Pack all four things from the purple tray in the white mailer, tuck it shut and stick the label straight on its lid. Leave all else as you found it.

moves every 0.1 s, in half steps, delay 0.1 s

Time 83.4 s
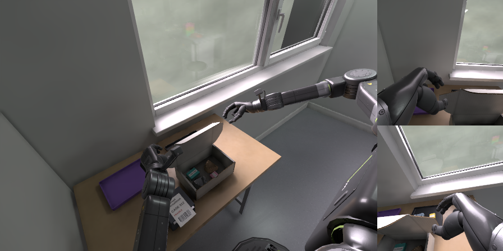C540 R543638424429564471463500593034t515522625i523571625m506571625r490540567l479539560e662587405 L467630359530569566578522442034t515477624i523429625m506429625r490460566l479461559e477610234

L452550514489508463500
L470532510493506476500
L490516504496502487500
hold
hold
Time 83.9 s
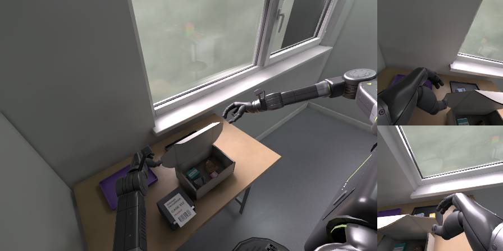C540 R543639424429564471463500593034t515522625i523571625m506571625r490540567l479539560e662587405 L459638362548564560578500438034t515477624i523429625m506429625r490460566l479461559e476610241

hold
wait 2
L503498500
L504498501
hold
hold
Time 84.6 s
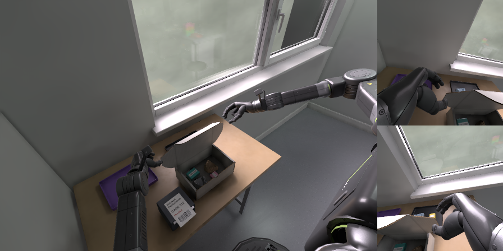C540 R543638424429564471463500593034t515522625i523571625m506571625r490540567l479539560e662587405 L460638362548564560578500438034t515477624i523429625m506429625r490460566l479461559e476610241

L501498499
hold
R499502499t500503500i500498500m500498500 L504502501t500498500i500502500m500502500
R484514493t500505499i500499500m500499500r500500499l500500499 L514514514t500497500m500501500
R470526487t500511498i500496499m500496499r500500497l500500497 L524526524t501491499i500504499m500504499r500500497l500500498
R465530485t500503500i500497500m500496500r500501500l500499500 L526530528t500497500i500503500m500504500r500499500l500501500
R469526489t500503500i500498500m500498500r500501500l500499500 L523526525t500498500m500502500l500501500
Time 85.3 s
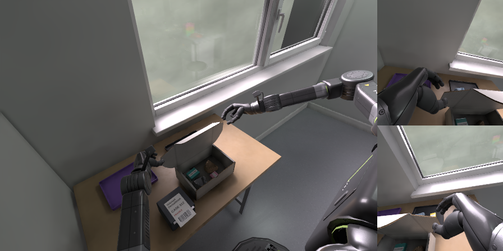C540 R540642422429564471463500593024t515529623i523568625m506569624r490540565l479539558e657591406 L462642365548564560578500438025t515472624i523432625m506431624r490460565l479461558e476613244

R476522490t500498501m500500501r500500501l500500502 L520522520t500493498i500505499m500504499r500499499l500500499
R482516490i500501500 L518516516t500498500i500503500m500503500r500500501l500500501
R490508493t500507498i500497499m500496499r500500499l500501499 L511510508t500497500i500502500m500502500r500501500l501499500
Rt500501500i500498500m500497500r500500501l501500500 Lt501491498i499504499m500505499r500500498l501499498
Ri500497500m500497500r500500501l501500500 Lt500502500i500499500m500500501r500500501l501500500
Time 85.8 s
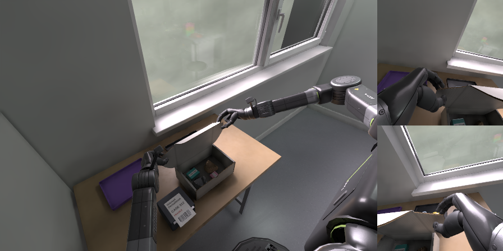C540 R534646421429564471463500593019t515532623i523566625m506565625r490540565l479539559e653595406 L466647369548564560578500438017t515468623i523436625m506436624r490460566l479461559e476615247

Rt500500501i500498501m500496501l500500501 Lt500497500i500502500m500502500r500500499l500500499
Rt500502500i500497500m500496500 Lt499504502i501499501m500500501r500500502l500500502
Rt500503500i500496500m500495500 Lt500500502i501502501m500504501
Rt500504500i500496500m500495500 Lt500499501i500503501r500500501
Ri500496500m500495500 Lt500496500i500505500m500505500
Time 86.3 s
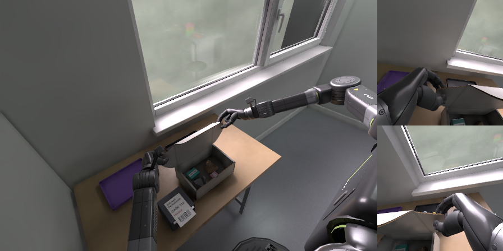C540 R534646421429564471463500593013t515533624i523562625m506560625r490540566l479539560e653595406 L466647369548564560578500438013t515467624i524438626m506439626r490460566l479461559e476615247

Rt500503500i500496500m500495500 Lt500495500i500506500m500506500
Rt500503500i500496500m500495500 Lt500496500i500506500m500506500
Rt500504500i500496500m500495500 Lt500496500i500506500m500506500
Rt500502500i500496500m500500499 Lt500499500m500502499
Rt500499500i500495500m500500499 Lt501490497i499504498m499505497r500500499l500500499
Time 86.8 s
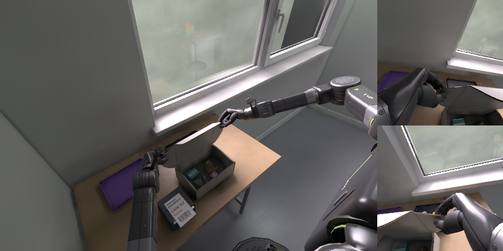C540 R534646421429564471463500593003t515537625i523556625m507554626r490540566l479539560e653595406 L466646369548564560578500438002t515463625i524447626m507446627r490460566l479461560e476615247

Ri500495500 Lt502482493i498506497m499508495r500500497l500500497
Rt500509498i499498499m499494498r500500499l500500499 Lt502479491i498507496m499511494l501500497
Rt501517494i499496497m499490496r500500497l500500497 Lr500500497
Rt502522492i498493496m499488495l501500497 L501496499t503480492i498509497m499512494r500500497l501499498
Ri498492496m499488494r500500497 Ll500500498
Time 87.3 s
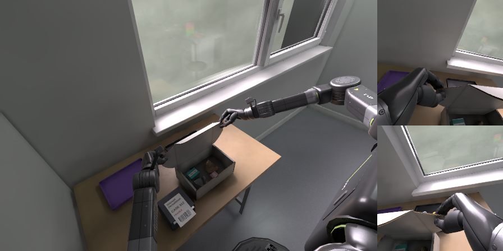C540 R534646421429564471463500593000t515539624i523552625m506554626r490540565l478539559e653595406 L466647369548564560578500438000t515460624i523448625m507446626r490460563l479461557e476615247

Rr500500497l501501498 Li498509496r500500497l500500498
Rr500500497l501500498 Lr500500497l500500498
Rr500500497l500500498
Rr500500497l500500498 Lr500499497l500499498
hold
Rm500488493r500501497l500501498
